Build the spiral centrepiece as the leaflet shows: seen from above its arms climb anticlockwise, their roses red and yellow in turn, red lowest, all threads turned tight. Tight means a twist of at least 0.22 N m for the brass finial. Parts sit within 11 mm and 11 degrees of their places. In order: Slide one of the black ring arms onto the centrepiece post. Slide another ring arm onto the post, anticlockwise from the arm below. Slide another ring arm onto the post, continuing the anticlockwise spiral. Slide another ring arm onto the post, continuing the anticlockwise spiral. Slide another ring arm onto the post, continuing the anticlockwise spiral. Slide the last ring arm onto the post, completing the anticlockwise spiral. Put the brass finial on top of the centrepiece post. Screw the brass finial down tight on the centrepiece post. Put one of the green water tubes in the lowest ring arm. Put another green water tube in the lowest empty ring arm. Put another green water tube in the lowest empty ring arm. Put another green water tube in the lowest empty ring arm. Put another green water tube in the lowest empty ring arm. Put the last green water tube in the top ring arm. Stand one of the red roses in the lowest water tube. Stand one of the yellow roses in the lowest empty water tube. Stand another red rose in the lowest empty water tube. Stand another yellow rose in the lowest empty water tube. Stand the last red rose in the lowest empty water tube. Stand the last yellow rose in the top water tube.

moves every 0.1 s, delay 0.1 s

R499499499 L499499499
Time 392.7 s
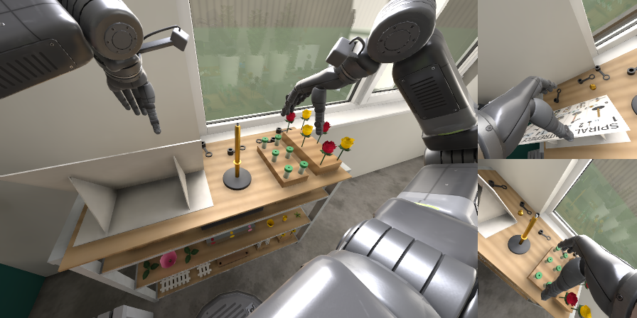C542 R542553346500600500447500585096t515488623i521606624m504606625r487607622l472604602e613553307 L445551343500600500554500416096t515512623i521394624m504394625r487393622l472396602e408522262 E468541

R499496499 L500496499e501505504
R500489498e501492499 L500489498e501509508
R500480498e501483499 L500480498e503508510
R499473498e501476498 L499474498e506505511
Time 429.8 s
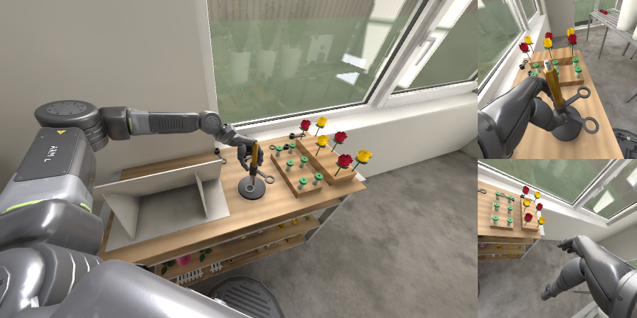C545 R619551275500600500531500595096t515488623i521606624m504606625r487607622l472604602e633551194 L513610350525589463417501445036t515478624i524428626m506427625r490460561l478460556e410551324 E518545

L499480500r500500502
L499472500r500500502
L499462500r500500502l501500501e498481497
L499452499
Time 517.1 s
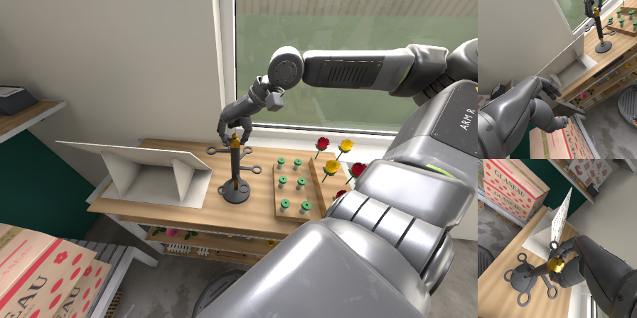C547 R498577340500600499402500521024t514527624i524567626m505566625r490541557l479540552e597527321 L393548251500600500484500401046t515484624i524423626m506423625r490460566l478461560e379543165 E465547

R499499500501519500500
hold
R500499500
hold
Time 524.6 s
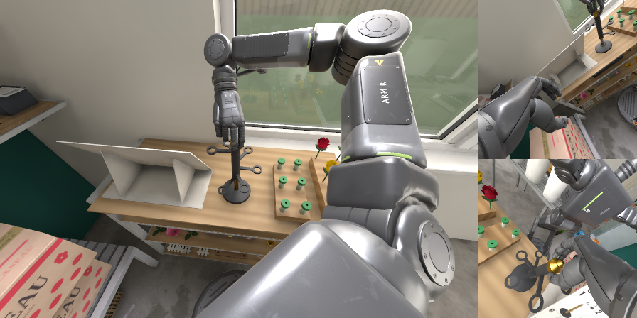C547 R498577340500600500518500402028t515523624i524567625m506566626r490540566l478539560e561521339 L393548251500600500484500401046t515484624i524423626m506423625r490460566l478461560e380543165 E465547

R501500500500537500500i499492498m500494497r500500497
R501500500500549500500m500493497r500500497l500500498
R501499499500556500500l500500498
R501499499500557500500t503514497i498491498m499492498r500500497l501500498
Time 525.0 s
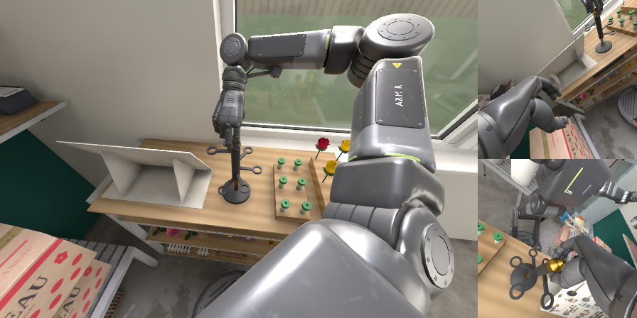C547 R498578340500600500471500404026t514526624i524566625m506567625r490540562l479540557e571522336 L393548251500600500484500401046t515484624i524423626m506423625r490460566l478461560e380543164 E465547

R501500500500557500500t503515496r500500497l501501498
R501500500500557500500t504517496i498491498m499491497l500501498
R500500500500555500500t503519494i498489497m500490496r500501497l500500498
R500500500501550500500l500500498
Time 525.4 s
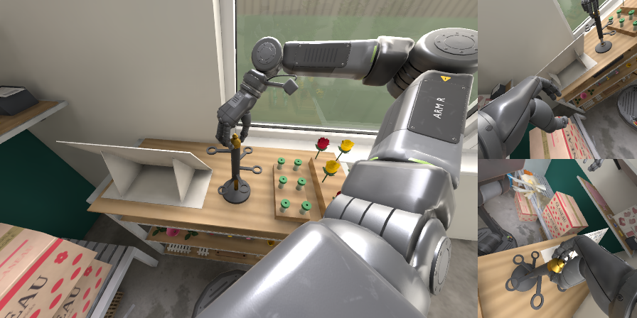C547 R498578340500600500411500455025t515527624i524566625m506567625r490540559l479540554e590526327 L393548251500600500484500401046t515484624i524423626m506423625r490460566l478461560e380543165 E465547

R500500500501546500500l500501498
R501500501500541500500m500490496r499501499
R501499501500532500500
R501499501500518500500
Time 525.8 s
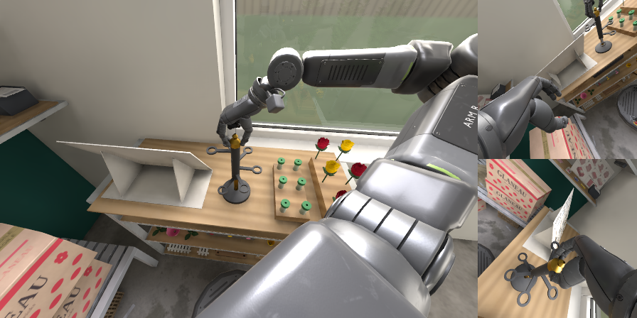C547 R498578340500600500402500518024t515527624i524565625m506567625r490541557l478541551e597524320 L393548251500600500484500401046t515484624i524423626m506423625r490460566l478461560e380543165 E465547

Rr500501499
hold
hold
R501499501500499499500t502516496i499491498m500491497
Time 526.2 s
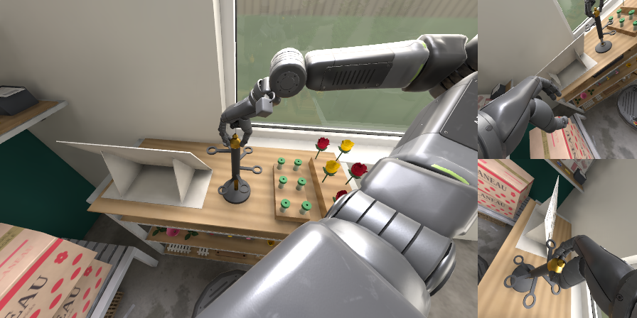C547 R498578340499600500406499534024t515527624i524565625m506567625r490542556l478541551e598522318 L393548251500600500484500401046t515484624i524423626m506423625r490460566l478461560e380543165 E465547

Rt501507499i500496499m500496499
R501500500500499499500t500499500i500501500m500501500
R501500500500499500500m500501500
R501500500500498500500t500498500i499502500m500502500
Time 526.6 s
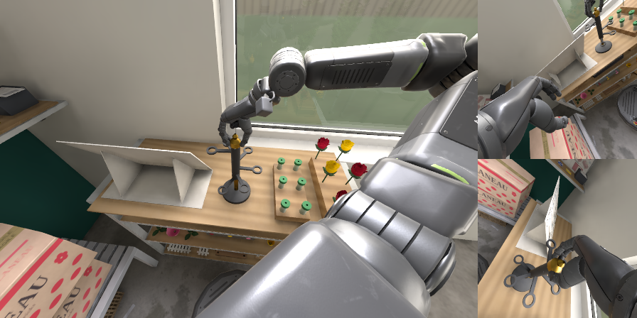C547 R498578340500600500405500533026t515526624i524566626m506568625r490542556l478541551e597521318 L393548251500600500484500401046t515484624i524423626m506423625r490460566l478461560e380543165 E465547

R501500501500496500500t500498500i499502500m500502500
R500500501500486500500t500496500i500504500m500504500
R500500501500474500500t500497500
R500500501500462500500i500503500m500502500r500499501l500500501e492520517
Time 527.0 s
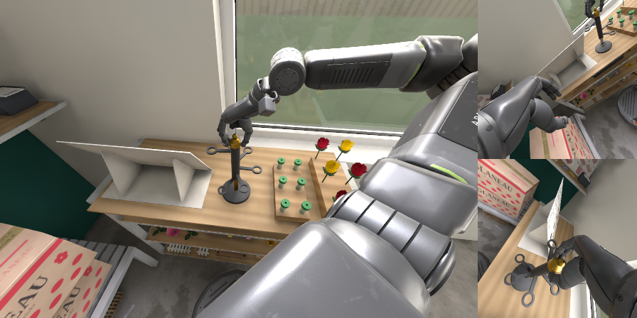C547 R498578340500600500403500524032t515523624i523570626m506571625r490542556l478541551e597523319 L393548251500600500484500401046t515484624i524423626m506423625r490460566l478461560e380543165 E465547

R500499502500455500500r500499504l500500503
R500500502500450500500l500499503
R499499501500446500500t500499500r500499507l501498505
R499499500500444500500l500499503
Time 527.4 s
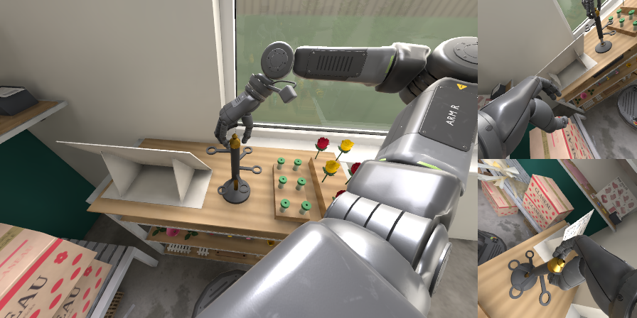C547 R498578340500600500406500466036t515522624i523573626m506573626r490541559l478541553e592527326 L393548251500600500484500401046t515484624i524423626m506423625r490460566l478461560e379543164 E465547

R498499500500444500500r500499505l500500503
R499500500500444500500r500500502l500500502
R499500500500444500500t500501501i500497500m500498500r500500502l501499503
R500500500499450500500t500504501i500493500m500495500
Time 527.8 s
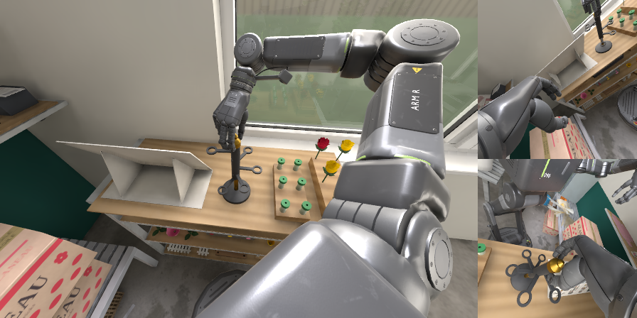C547 R498578340500600500458501409037t515521624i523573626m506573626r490540565l478540557e575523335 L393548251500600500484500401046t515484624i524423626m506423625r490460566l478461560e380543164 E465547

R500500500499459500500t500505500m500494500
R501499500500474500500t500506500i500493500m500494500
R502499500501488500500t500506500i500498500m500495500
R502500501501496500500t500505499i500495499m500498499
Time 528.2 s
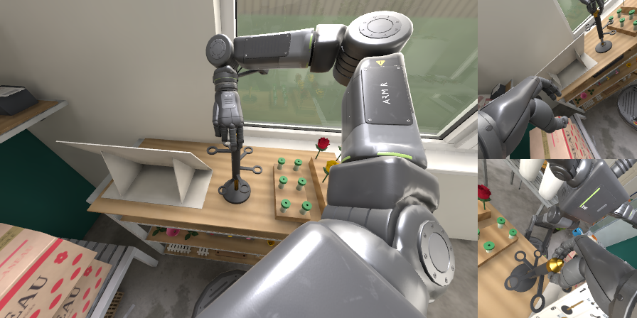C547 R498578340500600500515500401028t515524625i524568626m506567626r490540566l479539560e561521339 L393548251500600500484500401046t515484624i524423626m506423625r490460566l478461560e380543164 E465547

R502500501500499500500t501513496i499491497m500495497r500500497l500500498
R502500501500509500500t501517495i499489497m500494497
R502500501500523500500t502517495i498489497m500493497r500500497l501500497
R502499500500538500500t503519494i498488496m500492497r500500497l501501497
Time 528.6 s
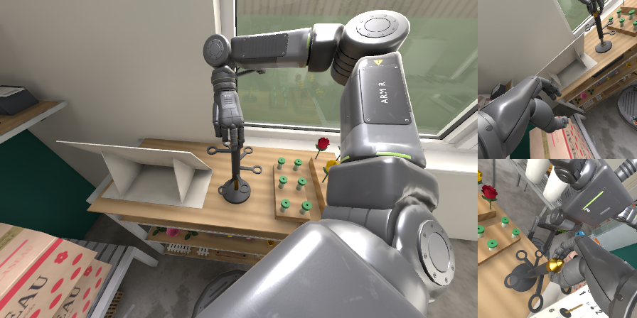C547 R498578340500600500514500401025t514526624i524567626m506566625r490540564l479539558e561521339 L393548251500600500484500401046t515484624i524423626m506423625r490460566l478461560e380543165 E465547

R502499500500549500500r500500497
R502499500500556500500t505517496i498489497m499493498r500500497l500500498
R502499499500557501500t505519495i498488497r500500497l500500498
R502499499501558501500e548507475
